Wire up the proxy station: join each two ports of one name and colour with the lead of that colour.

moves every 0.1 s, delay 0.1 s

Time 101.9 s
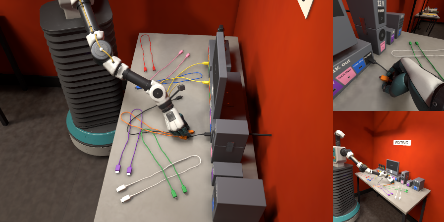C547 R525766470555583507513500401013t515526624i515566626m506543574r490540566l479539560e429705534

Rt500503500i500495500
Rt500503500i500496500
Rt500504500i500496500
Rt500501500i500498500
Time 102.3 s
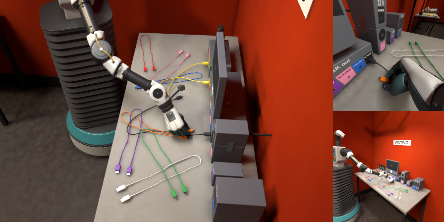C547 R525766470555583507513500401005t515530624i516559626m506543574r490540566l479539560e429705534

Rt500507498i501492497m500500499r500500499l500500499
R499495501t501514496i503485495m501500497r500500497l500500497
R499491501t501516495i503484494l501500497
R499485501t501510498i502490497m500500497r500500497
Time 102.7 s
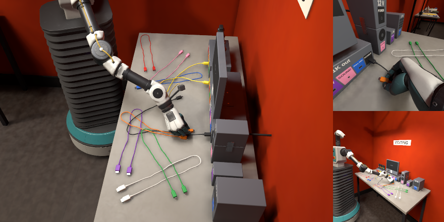C547 R526766470555583508513500401003t515531624i517556625m506543572r490540564l479539558e429705534

R498483502t501508498i501492497m500500497r500500497l501501497
R499487503m500500497r500500497
Rm500500497r500500497l500500498
R499497502m500500497l500500498
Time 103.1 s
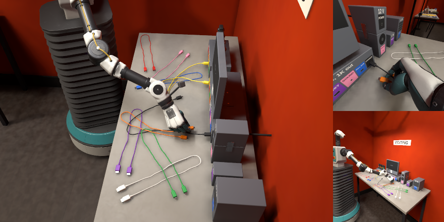C547 R525762470555583507513500401004t515531624i517556625m506543568r491540560l479540554e426702531

Rm500500497r500501498
hold
R499494503m500501498r499501499l500501499
R500487507
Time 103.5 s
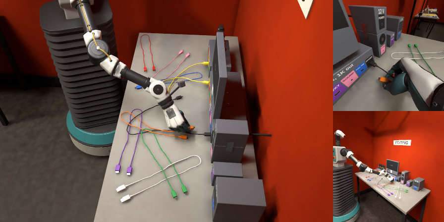C547 R525761470555583507513500401004t515531624i517556625m507544565r491541558l479540553e426701530

R503482518500501499500r499501499l500501499
R505483531500503500500
R508486545500505500500
R511490554500507500500t501509498i501491497m500500499r500502499
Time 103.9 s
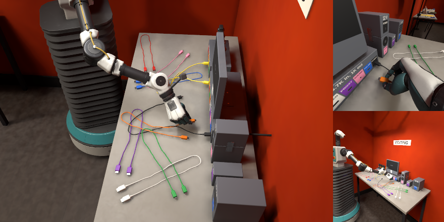C547 R527756479556583506510500401004t515531624i517556625m506545564r490541557l478541552e423698527

R512496558500508500500t501511497i501489496l500501499
R513502559500508500500t501513496i501487495
R514508555500507500500t502515496i502486495
R515511549500506500500t503516495i503484494
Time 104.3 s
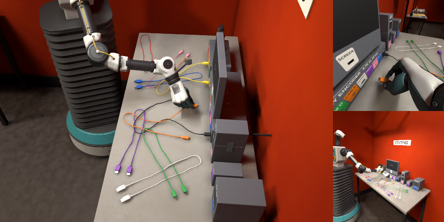C547 R532755501556583499499500400004t514532624i516556625m507545563r490543556l478542551e424708534

R517511538500505500500t502510497i502489496r500500499
R520508525500504500500t501507498i501491497
R520505513
R516502505t502508498i501492497r500500501
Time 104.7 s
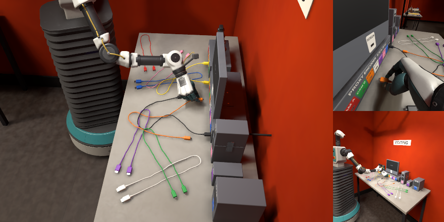C547 R540760515556583496493500400004t514531624i516556625m507545563r490543556l478542551e433719552

R509500501t502509498
R503498500500500499500
hold
hold
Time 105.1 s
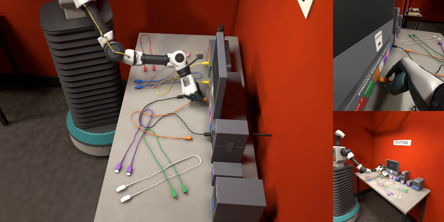C547 R544761515556583496493500400004t514531624i516556625m507545563r490543557l478542551e439719556

R499498501
R499498501500501500500
R499498500500505500500t502510498i502490497
R499498498500509500500r500500499
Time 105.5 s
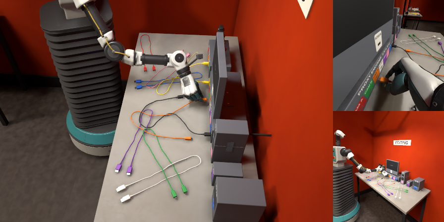C547 R544761515556583495491500400004t514531624i516556625m507545563r490543557l478542551e439719557

R500498498500508500500
R501498500
hold
hold
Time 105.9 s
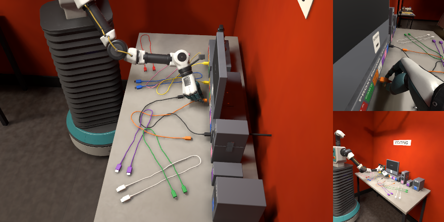C547 R544761514555583491483500401004t514532625i517557626m507545563r490543556l478542551e442719559

R499498500
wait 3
R499497501
hold
R500498501500501500500
R501498502500502500500
R502498502
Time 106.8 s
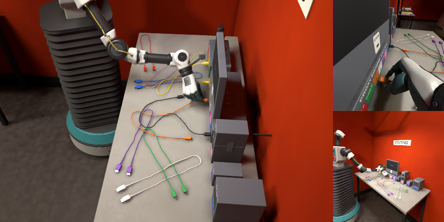C547 R545761514555583490482500402004t514532625i517557626m507545563r490543556l478542551e443719560

R502498501
R503498501
R502498501
R502498501
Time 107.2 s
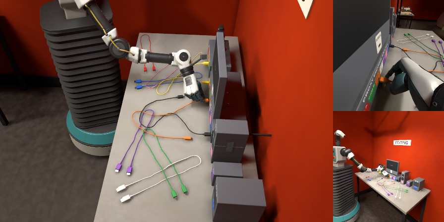C547 R546761514555583490481500402004t514532625i517557626m507545563r490543556l478542551e445718561

R503498501
Rt502510497i501489496
Rt503512496i501487495
R501498501t504514495i502485494
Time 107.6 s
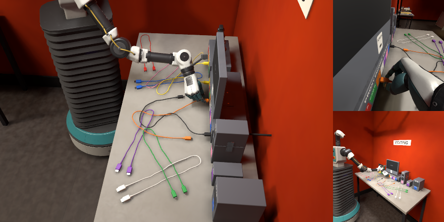C547 R547760514555583490481500402004t513532624i516557626m507545563r490543556l478542551e446718562

Rt504516495i503483494
Rt504518494i503482492
Rt505527490i505473487
R502498501500501499500t506531487i506469484
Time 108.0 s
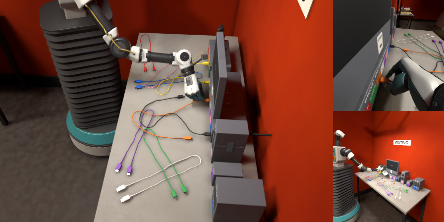C547 R547760514555583490481500402003t513532624i516556625m507545563r490543556l478542551e446718562

R503498501501502498500i506469483
R504498503502503498500t507531486i506469483
R506498503503503497500
R507499504503504497500
